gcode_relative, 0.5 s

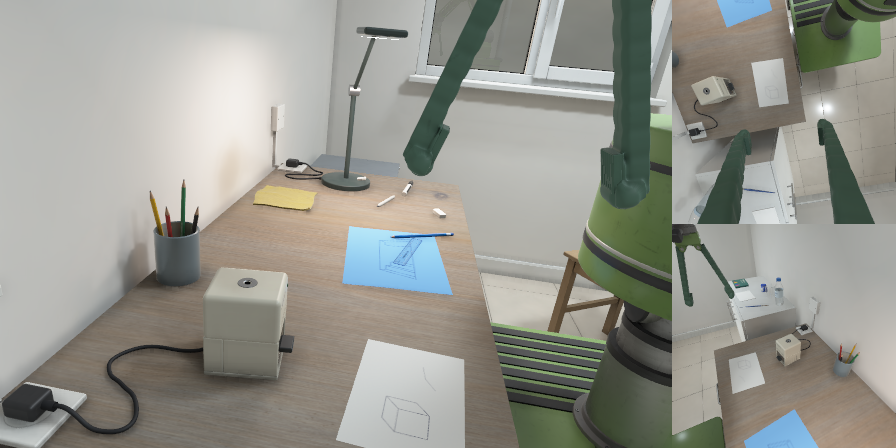R 457 -405 346, 4 -3 -100, 7 100 -2, 134. Camera 850 -493 438, -92 -13 -37, -17 98 8

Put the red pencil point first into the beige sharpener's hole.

G91 G1 X-65.1 Y-90.8 Z-40.3 A-7.6 B-14.2 C-22.4 S67.7
